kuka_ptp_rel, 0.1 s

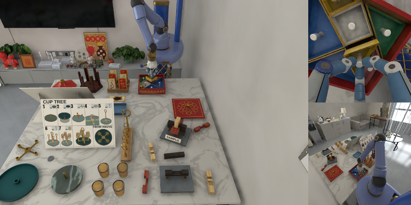R joints 55 41 43 140 104 -28 59, 342 -82 85, 0 -1 -100, -100 10 0, 8, tips 0 -14 146, 11 7 145, -8 5 146. Torso joints 584. Base. Camera 1806 -69 1027, -77 0 -64, 0 100 0

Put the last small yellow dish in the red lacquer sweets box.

PTP_REL {A1 0.08, A2 0.10, A3 0.02, A4 -0.08, A5 0.02, A6 -0.04, A7 -0.38}
GRIP(0.0)
